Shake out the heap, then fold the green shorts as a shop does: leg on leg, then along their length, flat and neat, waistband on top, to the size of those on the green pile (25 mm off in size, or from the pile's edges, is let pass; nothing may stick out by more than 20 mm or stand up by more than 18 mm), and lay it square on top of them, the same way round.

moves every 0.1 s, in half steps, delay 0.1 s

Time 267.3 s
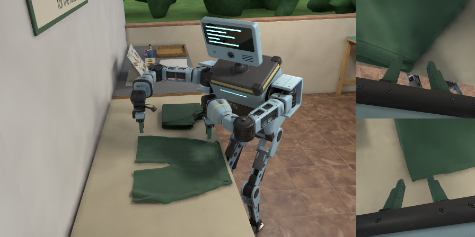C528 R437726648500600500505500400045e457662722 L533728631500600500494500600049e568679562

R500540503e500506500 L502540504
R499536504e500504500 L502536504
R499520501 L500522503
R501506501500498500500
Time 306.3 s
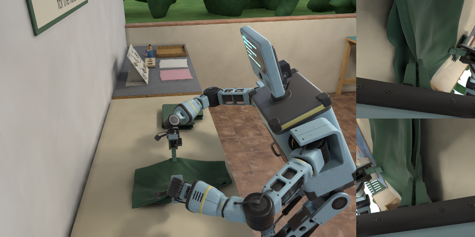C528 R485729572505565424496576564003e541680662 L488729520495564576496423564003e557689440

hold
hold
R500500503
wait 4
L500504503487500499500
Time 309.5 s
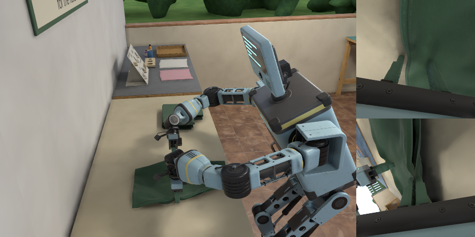C528 R485729572505565424496576564003e542680662 L488740518499600507494493600046e541672460

hold
hold
L500508503499500499494
L500508506500500500488
L502508504
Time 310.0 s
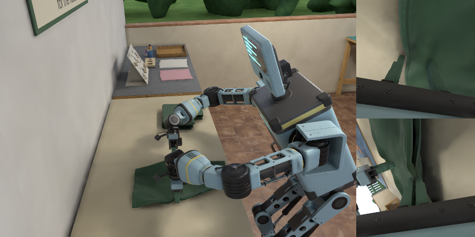C528 R485729572505565424496576564003e542680662 L488740519499600508495492600040e541672461

L502508504500500500492
L502508507501500499500
L500508506501500499494
L500508508
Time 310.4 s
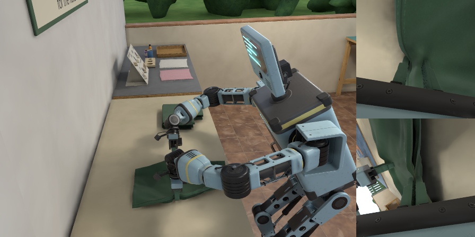C528 R485729572505565424496576564003e542680662 L488740520499600509494491599027e541673461

L502508507503500500493
L502508507
L500508506504500498493
L500508508504500498500
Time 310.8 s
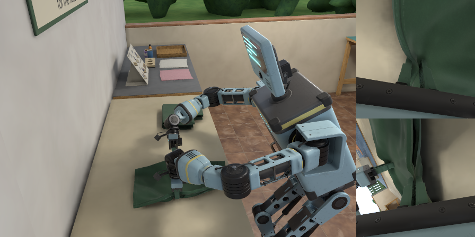C528 R485729572505565424496576564003e542680662 L488740521499599511495489599016e541673461

L500508508503500500495
L502508507503500500495
L502510507
hold
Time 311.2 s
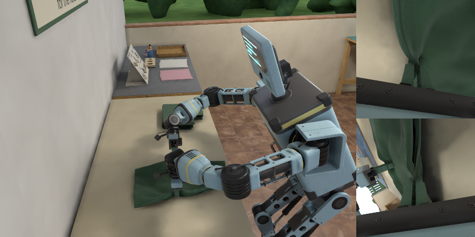C528 R485729572505565424496576564003e542680662 L488740523499599514495486599008e541674461

hold
hold
hold
L501504501507500498500
L501496501514500500500
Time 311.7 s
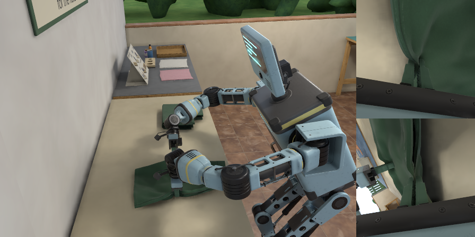C528 R485729572505565424496576564003e542680662 L488740523499599514495486599007e541674461

L500490500518500501500
L500486500521500501500
L500486500524500501490
L500484500530500500500e521510463
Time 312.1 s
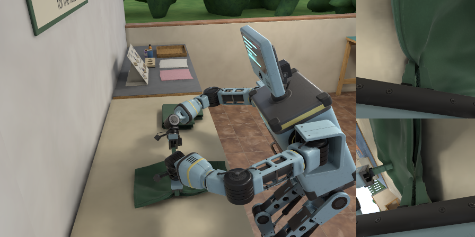C528 R485729572505565424496576564003e542680662 L488737523498596527495473596005e544676456

L501484499534500502500
L500482497534500502500
L500480497534500502500
L499480499534500502500
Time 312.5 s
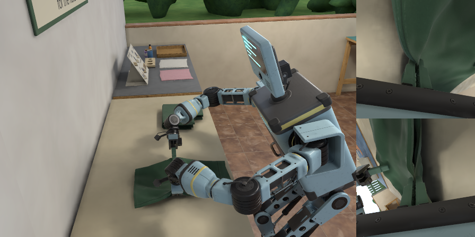C528 R485729572505565424496576564003e542680662 L488734523498587549495451587004e549679448

L501482499533500503500
L500484497531498502500
L500490497518500501500
L500496500506500500500
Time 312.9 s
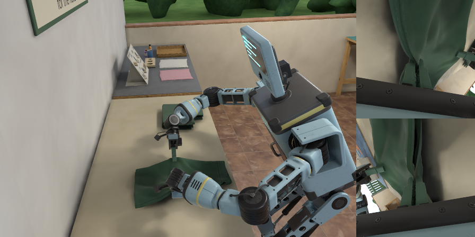C528 R485729572505565424496576564003e542680662 L488730522496573569496431573004e554685442

hold
hold
hold
R501476499493500499500 L501476499513500501500
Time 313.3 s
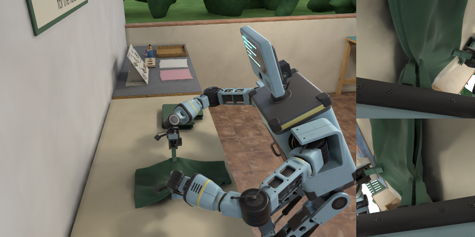C528 R485729572505565424496576564003e542680662 L488729522496571570496430571004e555686442

R503452500487500499500 L503452500523500502500
R504442501486500500500 L503442500526500502500
R504442498486500500500e508486515 L504442501524500501500e512498487
R503444500486500498500 L504444501520500499500e509492487
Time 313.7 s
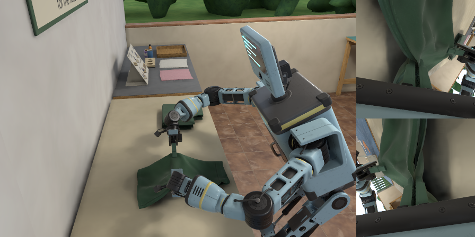C528 R486721572505559419496581559003e543679664 L488721522495561579497421561004e557687440

R504444501487500499500 L504444501516500501500
R506444500487500499500 L504444501513500501500
R506442500487500499500 L506442500511500500500
R506444500487500499500 L506444500511500500500
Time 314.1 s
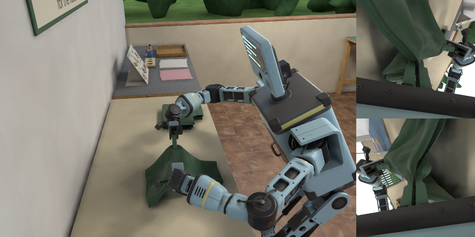C528 R487708572505551414497586551003e545677667 L489708523495551586497414551004e559685437

R506442500487500499500 L504444501513500501500
R506444500490500499500e503484508 L504442501513500501500
R504444501490500499500e503482508 L506444500510500501500e501484493
R506448500490500499500e503486506 L506446500510500501500e501482493
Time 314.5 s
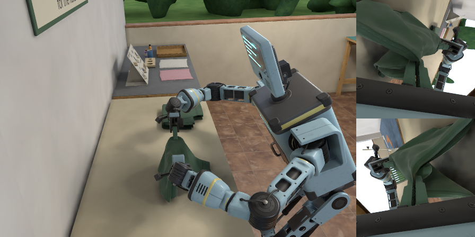C528 R488696572505543410497590543003e546674669 L490696523495543590497410543004e560684436

R506448500492500500500 L504450501507500501500
R506450500493500499500 L506450500506500500500
R504450501494500500500 L506450500506500500500
R504450501494500500500 L506450500507500501500
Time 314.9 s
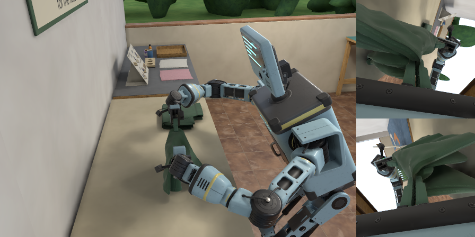C528 R489684572505538408498593538003e547672671 L492684523494538592498408538004e560680434

R506450500493500499500 L506450500507500501500
R507452501493500499500 L506452500506500500500
R507450501494500500500e502478504 L506450500506500500500
R506448500494500500500e500476503 L506450500506500500500
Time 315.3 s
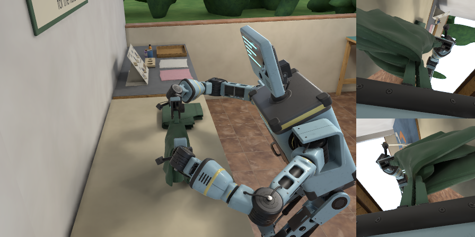C528 R490674572505534406498594534003e547669671 L493673523494534594498406534004e560677434

R506454500494500500500e499492499 L506454500506500500500e500482497
R503472500e497500497 L503470500504500501500
Re499500499
hold
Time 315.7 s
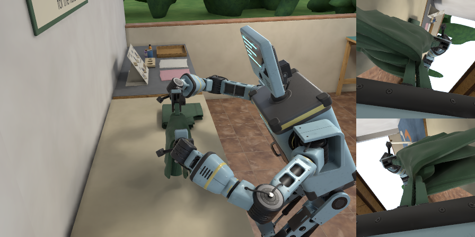C528 R491664572505531405498595531003e547666672 L494664523494531595498405531004e559674433

hold
hold
hold
hold
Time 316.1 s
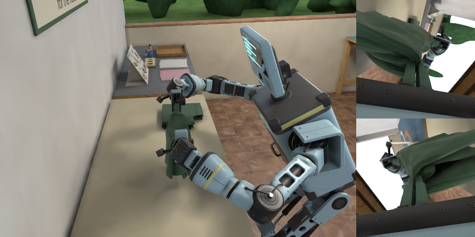C528 R491664572505531405498595531003e547666672 L494664523494531595498405531004e559674433

hold
hold
hold
hold
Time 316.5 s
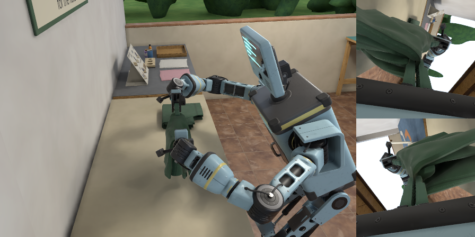C528 R491664572505531405498595531003e547666672 L494664523494531595498405531004e559674433

hold
hold
hold
hold
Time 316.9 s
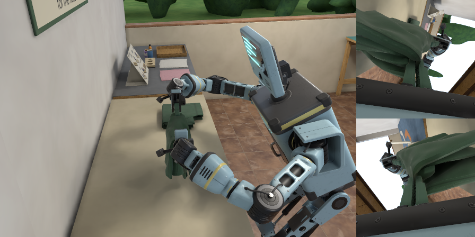C528 R491664572505531405498595531003e547666672 L494664523494531595498405531004e559674433

hold
hold
hold
hold
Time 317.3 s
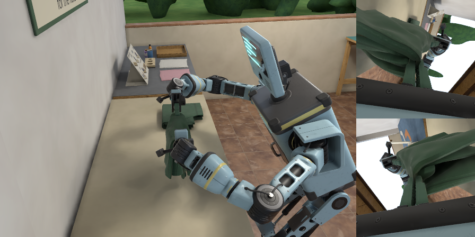C528 R491664572505531405498595531003e547666672 L494664523494531595498405531004e559674433

hold
hold
hold
hold
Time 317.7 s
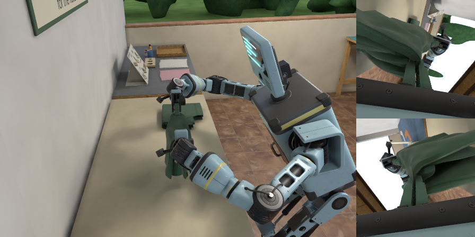C528 R491664572505531405498595531003e547666672 L494664523494531595498405531004e559674433

hold
hold
hold
hold
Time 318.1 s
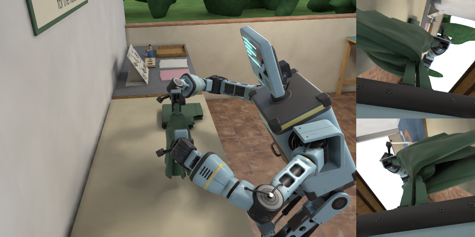C528 R491664572505531405498595531003e547666672 L494664523494531595498405531004e559674433

hold
hold
hold
hold
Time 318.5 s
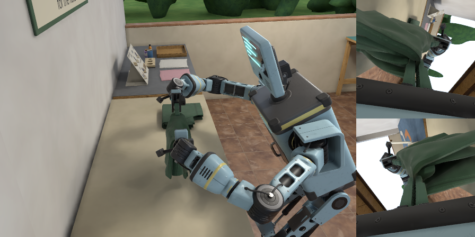C528 R491664572505531405498595531003e547666672 L494664523494531595498405531004e559674433

hold
hold
hold
hold
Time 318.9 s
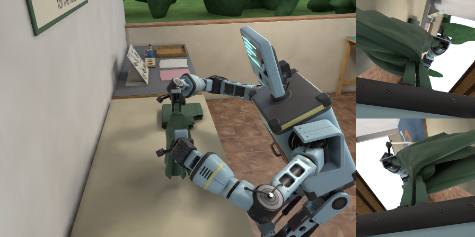C528 R491664572505531405498595531003e547666672 L494664523494531595498405531004e559674433

hold
hold
hold
hold
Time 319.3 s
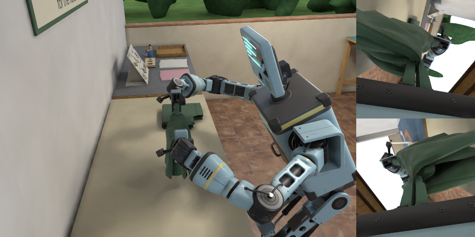C528 R491664572505531405498595531003e547666672 L494664523494531595498405531004e559674433

hold
hold
hold
hold
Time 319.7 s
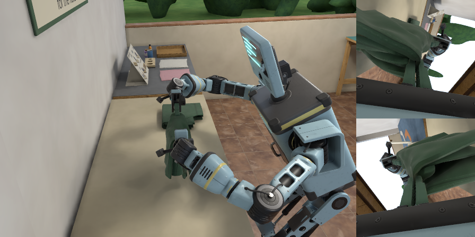C528 R491664572505531405498595531003e547666672 L494664523494531595498405531004e559674433

hold
hold
hold
hold
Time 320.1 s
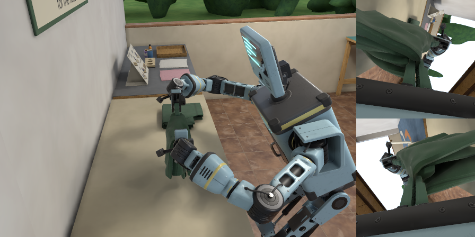C528 R491664572505531405498595531003e547666672 L494664523494531595498405531004e559674433

hold
hold
hold
hold
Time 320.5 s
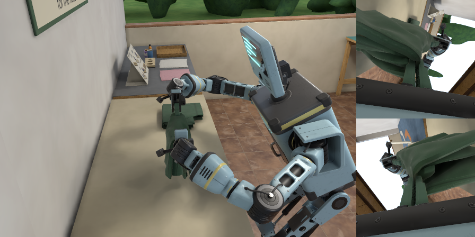C528 R491664572505531405498595531003e547666672 L494664523494531595498405531004e559674433

hold
hold
hold
hold
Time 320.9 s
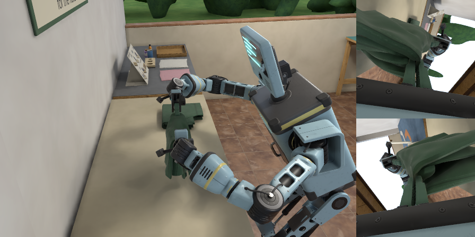C528 R491664572505531405498595531003e547666672 L494664523494531595498405531004e559674433

hold
hold
R524494503 L523496502
R548490504499500499500 L547490503
R555488505 L557488501
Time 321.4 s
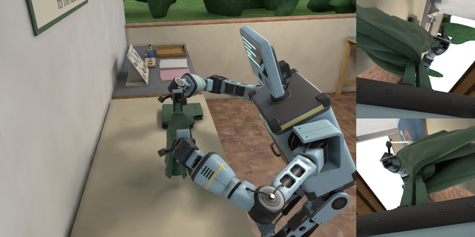C528 R495664572505531405498595531003e548666673 L497664523494531595498405531004e560674432

R554490504497498500500 L554490501503502500500
R551490504 L551490501e533496474
R553490505 L552490503503500500500e533490474
R554488507499500499500 L554488501
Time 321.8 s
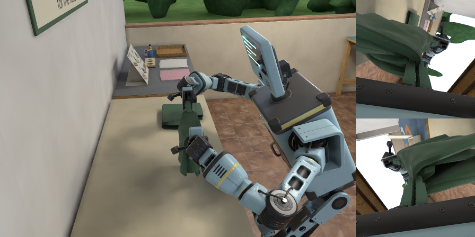C528 R508661574505530405498596530003e556665681 L510661524494530595499404529004e569673425

R553490505 L554490501
R551488504497500500500 L554488501
R553490505 L554490501503502500500
R554490504 L552490503
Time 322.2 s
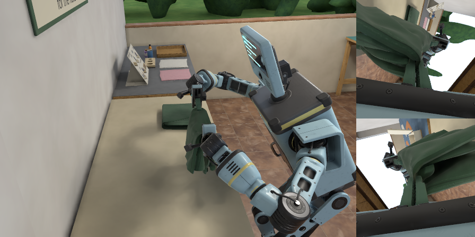C528 R518659574505529404498596529003e561665685 L521659524494529595499404529004e574672421

R554490504497500500500 L552490503503500500500
R553490505e533490520 L552488500
R550490506e532488519 L550490500
R530494503499498499500 L530494500
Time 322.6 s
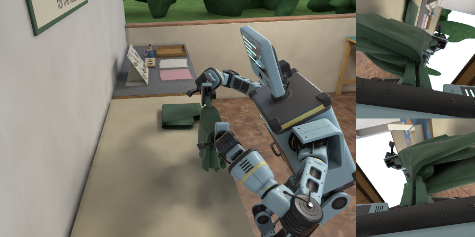C528 R530657575505528404498596528003e568664689 L533657524494528596499404528004e581671417

hold
hold
hold
hold
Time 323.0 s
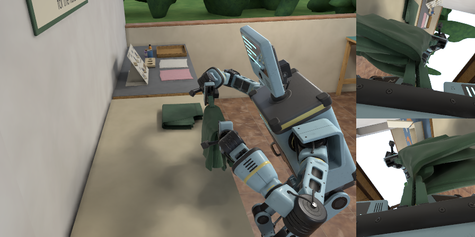C528 R532657576506527404499596527003e570663691 L535657524494528596498404528004e584670416

R501498501
R501496501 L501498499
hold
hold
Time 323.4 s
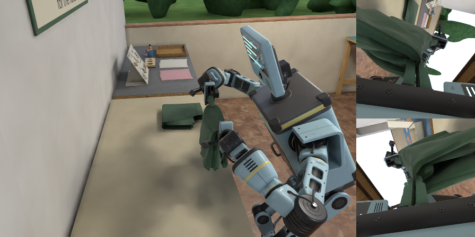C528 R533657576506527404499596527003e570663691 L535657524494528596498404528004e584670416

hold
hold
hold
hold
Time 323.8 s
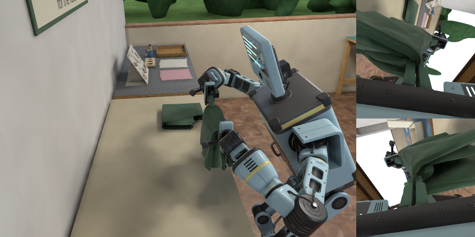C528 R533657576506527404499596527003e570663691 L535657524494528596499404528004e584670416

hold
hold
hold
hold
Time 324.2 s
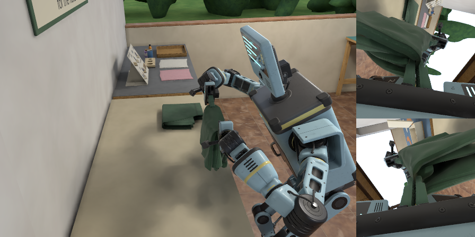C528 R533657576506527404499596527003e570663691 L535657524494528596499404528004e584670416

hold
hold
hold
hold
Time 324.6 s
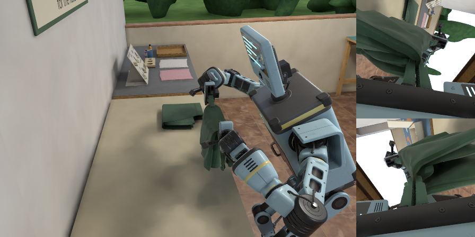C528 R533657576506527404499596527003e570663691 L535657524494528596499404528004e584670416

hold
hold
hold
hold
